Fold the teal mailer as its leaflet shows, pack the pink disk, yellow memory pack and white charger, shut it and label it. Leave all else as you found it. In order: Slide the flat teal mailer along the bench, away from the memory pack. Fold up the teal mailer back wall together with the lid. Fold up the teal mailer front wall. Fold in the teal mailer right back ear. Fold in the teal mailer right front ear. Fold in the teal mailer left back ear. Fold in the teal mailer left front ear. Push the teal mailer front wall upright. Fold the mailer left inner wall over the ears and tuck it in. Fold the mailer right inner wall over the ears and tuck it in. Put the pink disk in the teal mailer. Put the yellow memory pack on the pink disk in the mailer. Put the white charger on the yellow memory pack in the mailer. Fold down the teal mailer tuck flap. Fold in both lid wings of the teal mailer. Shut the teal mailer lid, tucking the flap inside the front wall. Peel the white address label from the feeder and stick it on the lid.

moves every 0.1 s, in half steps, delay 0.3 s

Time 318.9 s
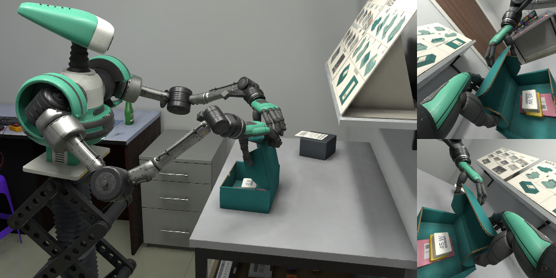C518 R537615578533591526571458556079t514499624i521593625m504593625r487593622l473593608e435624542 L547615613515591460469542585079t514501624i521407625m504407625r487407622l473407608e471605702

R498500501 Lt502497500
R494504502500498500500t501502501 L496504501500502500500t501496500i500502500m500501500r500505500l499502501
R483514505500492500500t502503501 L484516504500508500500t501492501i500505500m500503500l499503501
R475526508500488500500 L474524506500512500500t501490501i500506500
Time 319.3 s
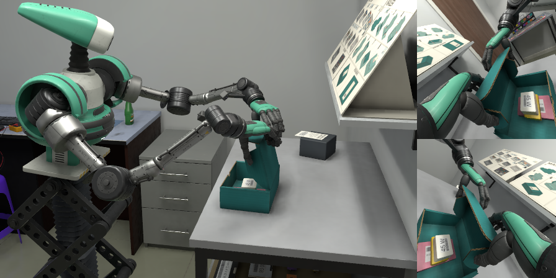C518 R537615579533591526571458557079t514499624i521593625m504593625r487593622l473593608e435624542 L547615613515591460469542585080t514501625i521407625m504407625r487407622l473407608e471605702

R474532510500488500500 L470530505500512500500t501494501i500503501
R476532510500490500500 L474534504500512500500i500503500m500502500r500503500l500503500
R480536508500492500500t501502500 L478538504501510502500t500500499r500504500
R483538505500492500500 L482540503501506502500t500501499i501502500
